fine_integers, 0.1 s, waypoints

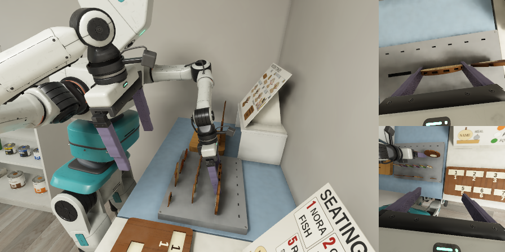R 314 -294 280, 17 25 -95, 3 -97 -25, 128. L 503 -10 21, 31 2 -95, 7 -100 0, 116. Base. Camera 529 -724 531, -19 90 -39, 97 24 7
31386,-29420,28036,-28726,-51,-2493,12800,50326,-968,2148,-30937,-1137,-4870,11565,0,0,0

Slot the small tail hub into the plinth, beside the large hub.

31415,-29378,28003,-28797,-36,-2409,12800,50280,-832,3848,-30951,-1135,-4868,10564,13,-2,4
